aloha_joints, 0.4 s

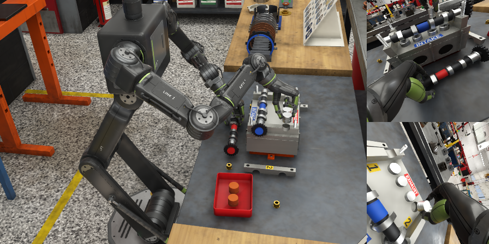R joints 61 19 -63 95 25 -89 33, 570 -67 152, 13 -30 -95, 94 34 2, 16, tips 15 25 124, 15 68 125, 6 45 64, -10 43 56, -22 41 51. L joints 17 37 -57 127 6 -69 75, 362 49 17, 1 -36 -93, -100 1 -2, 19, tips 15 -23 124, 15 -71 125, 7 -44 74, -10 -40 66, -21 -39 59. Torso joints 462. Base. Camera 560 -1371 1026, -23 79 -57, 97 22 -7
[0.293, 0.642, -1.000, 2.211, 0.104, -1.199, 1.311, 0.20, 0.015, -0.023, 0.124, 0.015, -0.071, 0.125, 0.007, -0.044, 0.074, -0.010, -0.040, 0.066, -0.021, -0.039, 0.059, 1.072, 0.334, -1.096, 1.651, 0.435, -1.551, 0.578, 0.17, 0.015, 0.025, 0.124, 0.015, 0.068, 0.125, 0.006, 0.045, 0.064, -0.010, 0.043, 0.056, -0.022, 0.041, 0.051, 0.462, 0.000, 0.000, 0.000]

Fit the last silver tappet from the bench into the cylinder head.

[0.292, 0.642, -1.000, 2.211, 0.104, -1.198, 1.311, 0.20, 0.015, -0.023, 0.124, 0.015, -0.070, 0.125, 0.007, -0.044, 0.074, -0.010, -0.040, 0.065, -0.021, -0.039, 0.059, 1.059, 0.340, -1.127, 1.640, 0.425, -1.515, 0.601, 0.02, 0.016, 0.035, 0.122, 0.016, 0.059, 0.123, 0.006, 0.045, 0.064, -0.010, 0.043, 0.056, -0.021, 0.041, 0.052, 0.463, 0.000, 0.000, 0.000]
